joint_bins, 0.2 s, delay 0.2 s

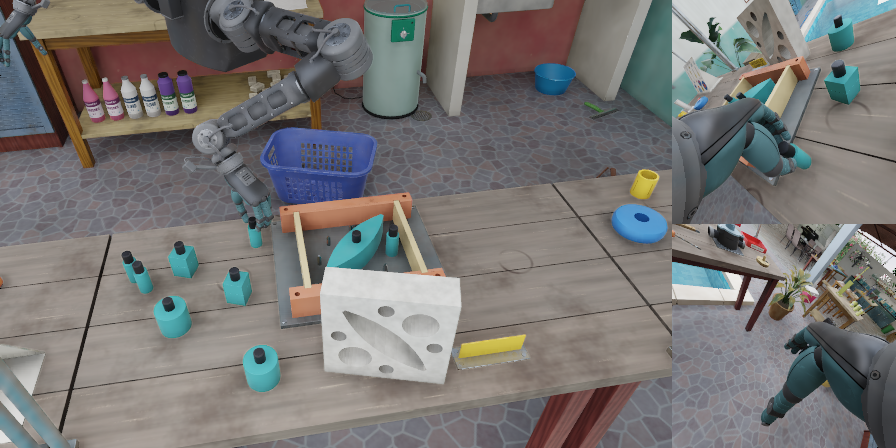R joints 10 138 -45 124 -35 10 157, 389 -514 1063, 0 0 -100, 100 0 0, 96, tips 15 -12 123, 21 106 124, 4 106 125, -13 107 122. L joints 57 102 -88 133 49 -92 142, 277 522 924, 0 0 -100, 19 -98 0, 29, tips 15 -24 124, 23 -69 125, 6 -68 125, -10 -40 66. Torso joints 388. Base. Camera 762 1329 1721, -51 -55 -66, -72 70 -2

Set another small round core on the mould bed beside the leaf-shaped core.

128 128 128 128 128 128 128 255 128 128 128 128 128 128 128 128 128 128 128 128 128 128 128 128 128 128 128 53 128 127 129 128 131 128 128 130 129 128 128 128 128 128 128 128
